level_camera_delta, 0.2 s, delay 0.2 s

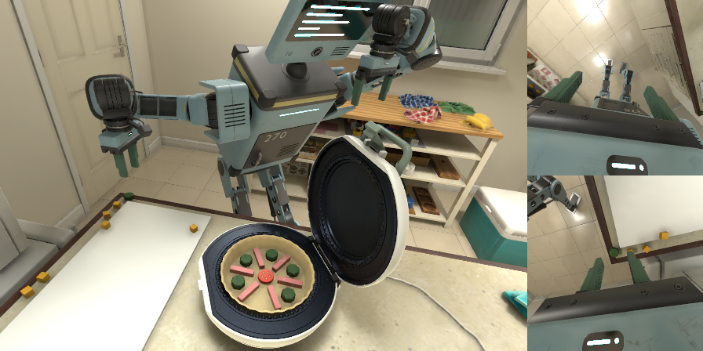R -339 450 686, 1 100 0, -20 0 -98, 42. L 334 261 852, 0 100 0, -85 0 -53, 110. Base. Camera 571, 4 55 84, 100 -7 0

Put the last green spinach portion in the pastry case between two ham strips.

R474564515499500501500 L500500500 B500500500
